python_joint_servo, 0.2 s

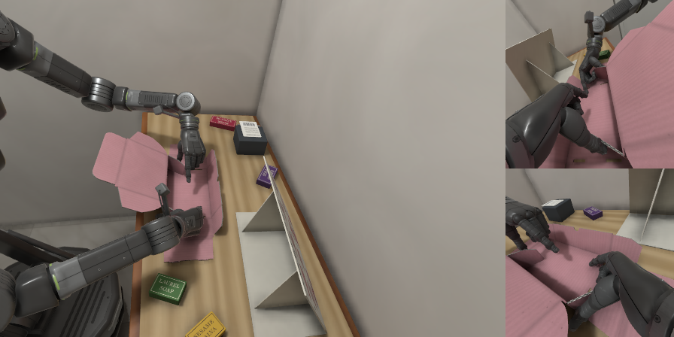R joints 41 11 -50 67 71 -47 17, 498 81 28, -36 62 -69, 91 41 -11, 80, tips 18 -23 118, 21 100 126, 6 44 74, -10 41 66, -21 39 60. L joints 31 35 -18 79 85 -80 -53, 478 226 73, -10 -25 -96, -43 88 -19, 72, tips 14 13 122, 15 -104 124, 6 -44 74, -10 -41 66, -21 -39 60. Torso joints 311. Base. Camera 576 -461 716, 14 75 -65, 98 -2 19
right.servo_j([0.715, 0.190, -0.874, 1.162, 1.241, -0.826, 0.301])
right.gripper.move(0.080)
right.move_thumb(0.018, -0.023, 0.118)
right.move_index(0.021, 0.100, 0.126)
right.move_middle(0.006, 0.044, 0.074)
right.move_ring(-0.010, 0.041, 0.066)
right.move_little(-0.021, 0.039, 0.060)
left.servo_j([0.540, 0.607, -0.322, 1.376, 1.479, -1.398, -0.920])
left.gripper.move(0.072)
left.move_thumb(0.014, 0.013, 0.122)
left.move_index(0.015, -0.104, 0.124)
left.move_middle(0.006, -0.044, 0.074)
left.move_ring(-0.010, -0.041, 0.066)
left.move_little(-0.021, -0.039, 0.060)
torso.move(0.311)
base.move(0.000, 0.000, 0.000)

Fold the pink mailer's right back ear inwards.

right.servo_j([0.720, 0.174, -0.886, 1.120, 1.242, -0.844, 0.299])
right.gripper.move(0.077)
right.move_thumb(0.023, -0.018, 0.119)
right.move_index(0.017, 0.102, 0.125)
right.move_ring(-0.009, 0.040, 0.066)
left.servo_j([0.527, 0.588, -0.330, 1.405, 1.500, -1.415, -0.897])
left.gripper.move(0.071)
left.move_thumb(0.016, 0.012, 0.123)
left.move_index(0.015, -0.105, 0.124)
